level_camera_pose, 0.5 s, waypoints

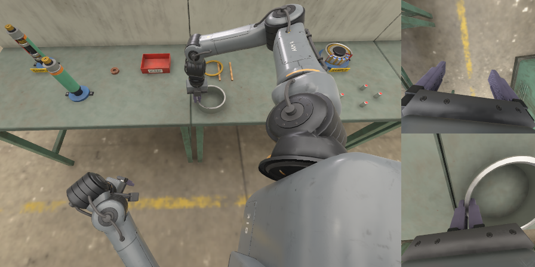R -17 704 537, 0 100 0, 100 0 8, 10. L -279 651 58, 0 100 0, -29 0 -96, 94. Base. Head -73 64. Camera 736, 0 90 44, 100 0 0
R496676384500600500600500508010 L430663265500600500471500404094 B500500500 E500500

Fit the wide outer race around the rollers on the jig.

R496661384500600500600500508000
